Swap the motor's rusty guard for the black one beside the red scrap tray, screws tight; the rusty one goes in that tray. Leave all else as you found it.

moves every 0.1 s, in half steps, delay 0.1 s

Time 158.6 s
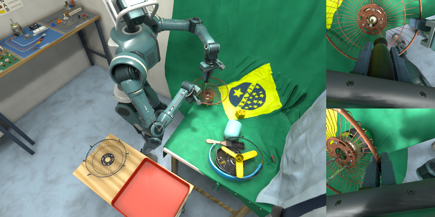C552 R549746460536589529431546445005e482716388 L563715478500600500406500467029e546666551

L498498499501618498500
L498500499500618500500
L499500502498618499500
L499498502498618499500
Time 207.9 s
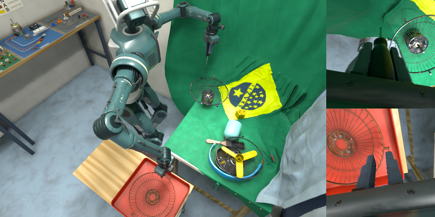C552 R493759342501600501565498576019e446647347 L569698525500600500533500405029e530658588

R418544437499550502500
R438544452497538501500
R456550468499526502500
R474552483500516500500
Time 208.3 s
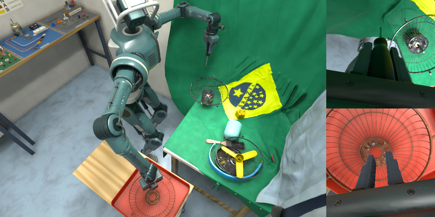C552 R477770329500600500587500549019e446648347 L569698525500600500533500405029e530658588

R487552494
R498542499
R500528500
R500514500
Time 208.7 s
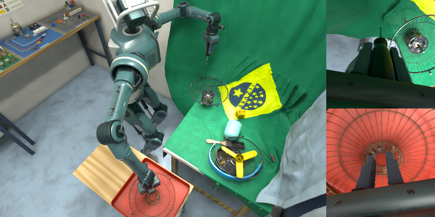C552 R475780328501600500589499545019e446658347 L569698525500600500533500405029e530658588

R500506500
hold
hold
R500504500
R500510500
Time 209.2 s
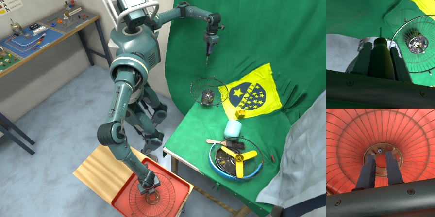C552 R475781328500600500589500545019e446660347 L569698525500600500533500405029e530658588

R501520498
R501524498
R501524498
R501520498
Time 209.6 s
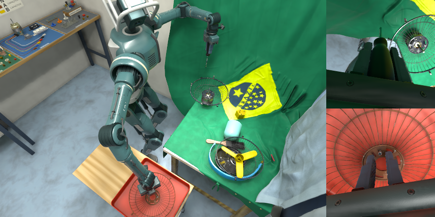C552 R475785327500600500589500545019e446664347 L569698525500600500533500405029e530658588

R500514500
R500508500
hold
hold
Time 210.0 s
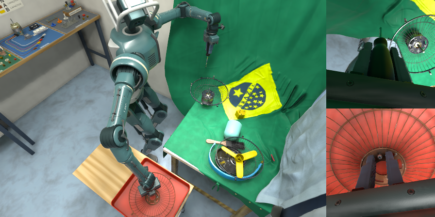C552 R475788327500600500589500545019e446667348 L569698525500600500533500405029e530658588

hold
R500500500500500500489
hold
hold
hold
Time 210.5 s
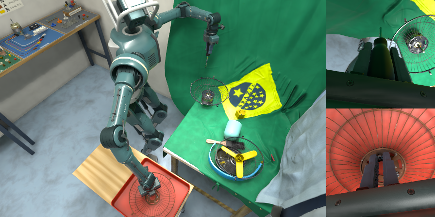C552 R475788327500600500589500545008e446667348 L569698525500600500533500405029e530658588

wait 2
R500494500
R500484500
R500470500
R502456501
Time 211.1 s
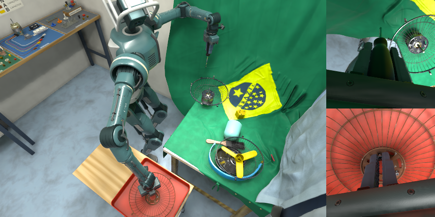C552 R475787327500600500589500545008e446666348 L569698525500600500533500405029e530658588

R504436501
R509422505500498500500
R522426518500494500500
R538436532500492500500
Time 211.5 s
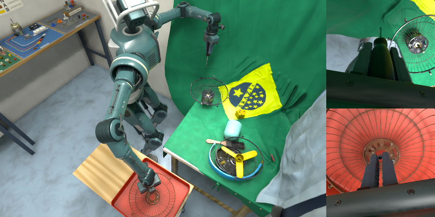C552 R476773328501600500589500546008e446653347 L569698525500600500533500405029e530658588

R559448551500488500500
R577454568500482500500
R587454582500480500500
R591454587500478500500
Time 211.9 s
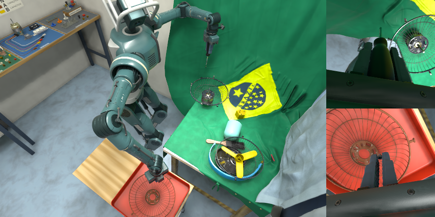C552 R488761339501600500584500554008e446644348 L569698525500600500533500405029e530658588

R591456594500478500500
R590456595500478500500
R585458598502476501500
R583460599502476501500
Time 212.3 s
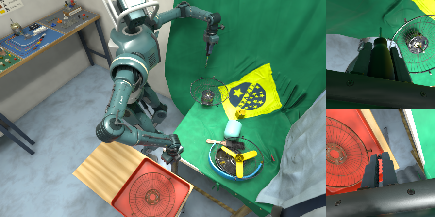C552 R508751360500600499574500568008e447653347 L569698525500600500533500405029e530658588

R580462602500478500500
R575466605500478500500
R572468606500478500500e587600537
R569470609500478500500
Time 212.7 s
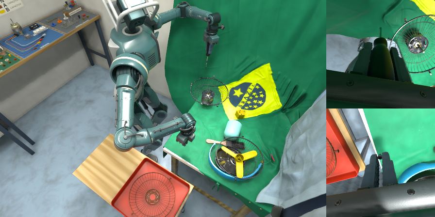C552 R525742382500600500561500579008e457680351 L569698525500600500533500405029e530658588

R566472611500476500500
R561476613502476501500
R559478614502476501500e610514556
R558478618500476500500e613484552
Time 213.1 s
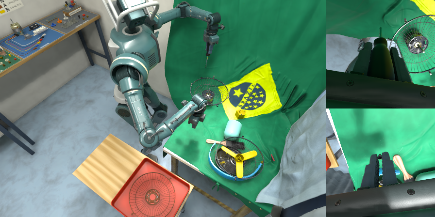C552 R540736407500600500546500589008e480695363 L569698525500600500533500405029e530658588

R554480617500478500500e609476559
R549484620503478499500e599476569
R546486621503478499500e590478578
R544488622500478500500e581484592
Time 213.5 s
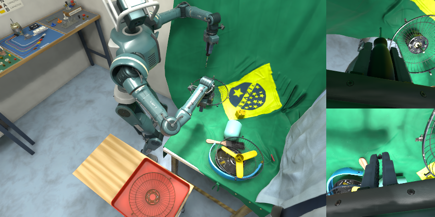C552 R552731433500600500529500596008e504691376 L569698525500600500533500405029e530658588

R541490625500476500500
R537492624503476499500
R530496611503480499500
R525498597501484498500
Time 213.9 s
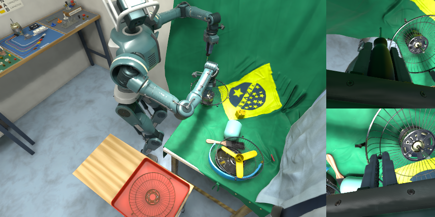C552 R560729460499600500512501599008e520688399 L569698525500600500533500405029e530658588

R516508571501488498500
R511518548502492501500
R504536525502496501500
R501548509
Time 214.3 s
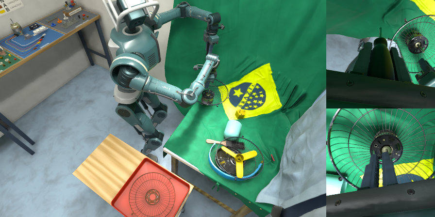C552 R565731477500600500502500600008e525687414 L569698525500600500533500405029e530658588

R499552502
R498550499
R500536500
R500522500
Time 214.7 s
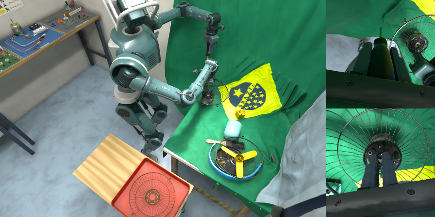C552 R565742478500600500502500600008e523691416 L569698525500600500533500405029e530658588

hold
R501502498
hold
R500500500
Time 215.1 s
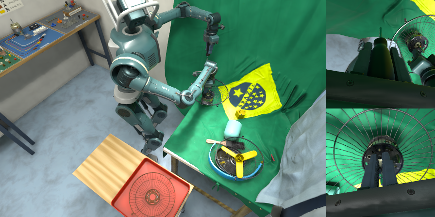C552 R565744478500600500502500600008e522692416 L569698525500600500533500405029e530658588

hold
R498506499
R498510499
R498512499
R500514500
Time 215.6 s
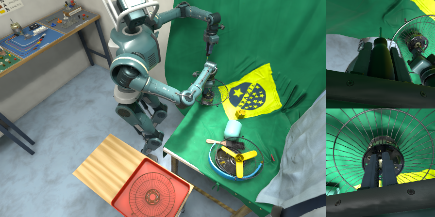C552 R565746478500600500502500600008e522693416 L569698525500600500533500405029e530658588

R500512500
R498508499
hold
hold
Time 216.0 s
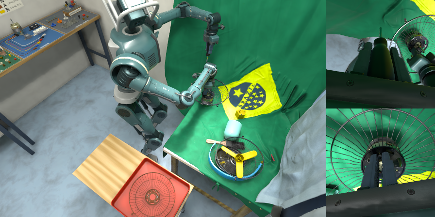C552 R565748478500600500502500600008e521694416 L569698525500600500533500405029e530658588

hold
R502500501
hold
R502498501
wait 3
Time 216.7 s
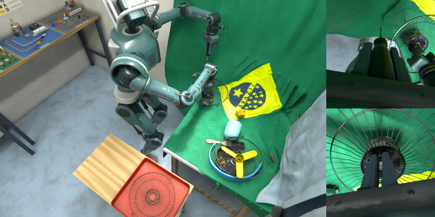C552 R565748478500600500502500600008e521694417 L569698525500600500533500405029e530658588

R500502500
R501504498
hold
R500504500
R500506500
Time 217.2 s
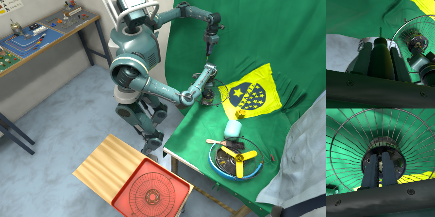C552 R565749477500600500502500600008e521694417 L569698525500600500533500405029e530658588

R500506500
R500508500
R500510500e503496499
hold
hold
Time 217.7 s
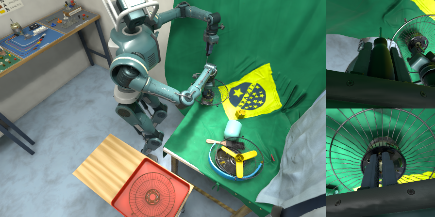C552 R565749477500600500502500600008e521693416 L569698525500600500533500405029e530658588

hold
R497506501
R499500502
R500492500
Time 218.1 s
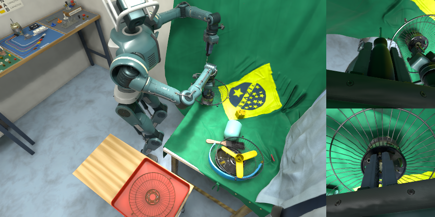C552 R565749477500600500502500600007e522693416 L569698525500600500533500405029e530658588

R500484500
R500484500
R500488500
hold
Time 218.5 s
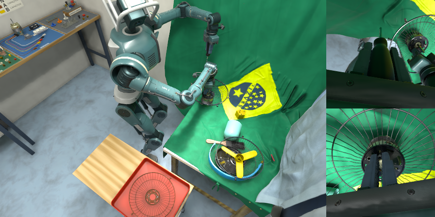C552 R565746478500600500502500600007e522692416 L569698525500600500533500405029e530658588

hold
hold
R500504500
R498510499
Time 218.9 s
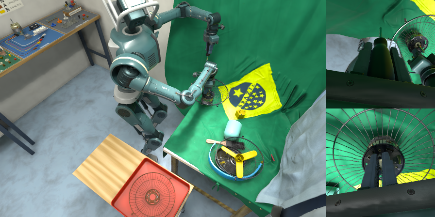C552 R565746477500600500502500600007e522692416 L569698525500600500533500405029e530658588

R498510499
R498508499
R500506500
R500506500
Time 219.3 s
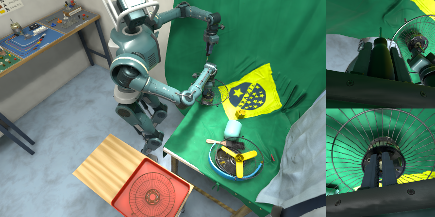C552 R565748477500600500502500600007e522693416 L569698525500600500533500405029e530658588

hold
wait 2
R500502500
R500504500
R500506500
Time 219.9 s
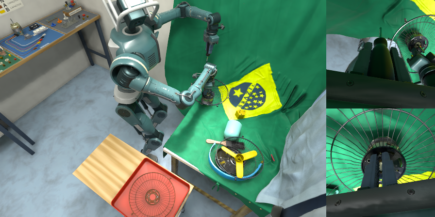C552 R565748477500600500502500600007e522693416 L569698525500600500533500405029e530658588

R500508500
R500506500
R500504500
hold
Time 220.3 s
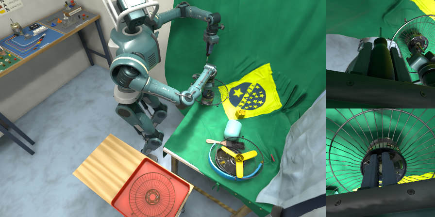C552 R565750477500600500502500600007e521694416 L569698525500600500533500405029e530658588

hold
R500500500
R500498500
R500496500
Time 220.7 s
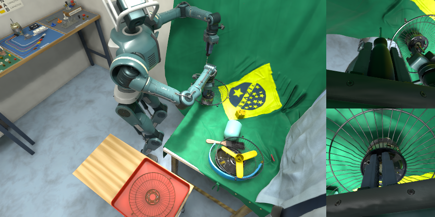C552 R565750477500600500502500600007e521694416 L569698525500600500533500405029e530658588

R500494500
hold
hold
R500498500
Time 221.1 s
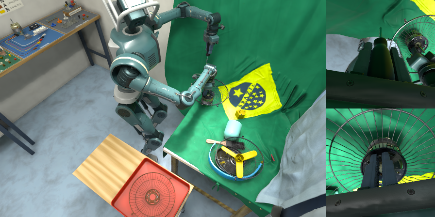C552 R565750477500600500502500600007e521694416 L569698525500600500533500405029e530658588

R500504500
hold
hold
hold
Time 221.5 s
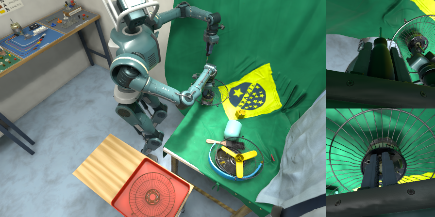C552 R565749477500600500502500600007e521694416 L569698525500600500533500405029e530658588

R500502500500500500511
hold
hold
hold
hold
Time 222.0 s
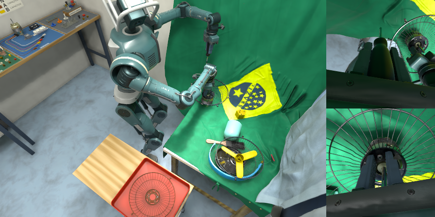C552 R565750477500600500502500600018e521694416 L569698525500600500533500405029e530658588

hold
R500496500
R500488500
R500472500
R500456500
R500442500
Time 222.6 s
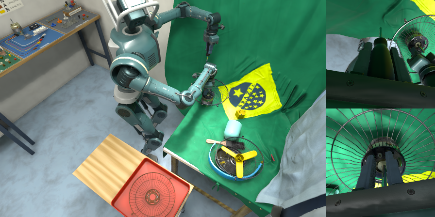C552 R565747477500600500502500600018e522693416 L569698525500600500533500405029e530658588

R503434499
R500440494500502500500
R498454487500506500500
R496472469500514500500
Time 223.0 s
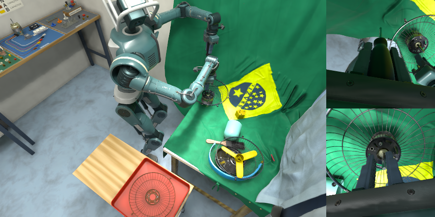C552 R565733477500600500502500600018e524688414 L569698525500600500533500405029e530658588

R491488444500522500500e491498451
R485500417500534500500
R480504394499544502500
R473506379499552502500e454502396
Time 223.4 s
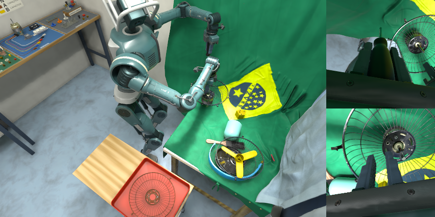C552 R563729465501600500520500598018e521688404 L569698525500600500533500405029e530658588

R468508374498556499500e446490389
R465510372498556499500e434494396
R461512375499556502500e423498407
R459514375499558502500e415496413
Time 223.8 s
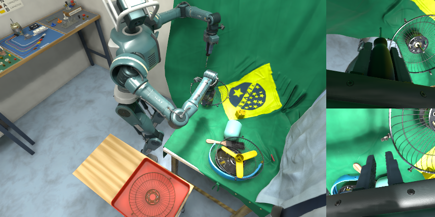C552 R556731438500600500557500582018e509688380 L569698525500600500533500405029e530658588

R456518378498556499500e411490420
R453520381498556499500
R451520380499556502500
R448522384499556502500
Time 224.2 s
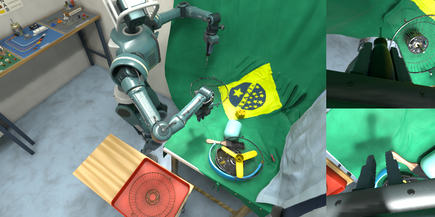C552 R546735411500600500587500550018e489686362 L569698525500600500533500405029e530658588

R443526386498556499500
R440528387498558499500
R438530389500556500500
R435532390499556502500
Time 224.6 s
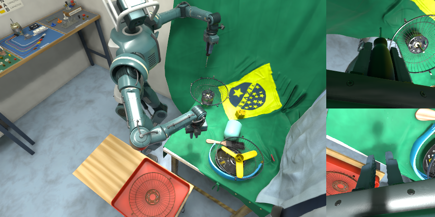C552 R534740385500600500600500508018e468678351 L569698525500600500533500405029e530658588

R432534393499556502500
R429538396498556499500
R425540397498556499500
R422540400500556500500
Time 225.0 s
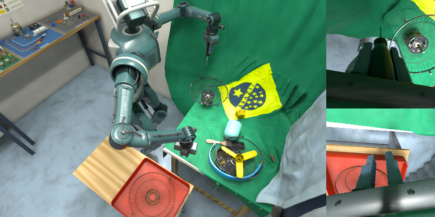C552 R520748361500600500594500465018e452664347 L569698525500600500533500405029e530658588

R421542402499556502500
R418546405499556502500
R416548409498556499500
R418546416498552499500
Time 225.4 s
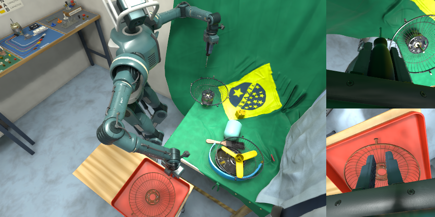C552 R502758339500600501571501429018e446654347 L569698525500600500533500405029e530658588

R430544430500544500500
R446544446500532500500
R461550464499522502500
R477552480499514502500
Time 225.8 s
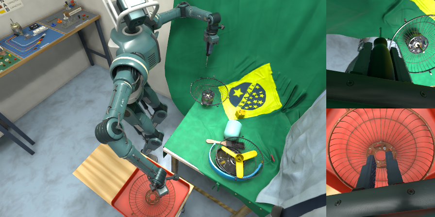C552 R487768323500600501543500410018e446655347 L569698525500600500533500405029e530658588

R489552494
R498542499498500499500
R500530500
R500516500
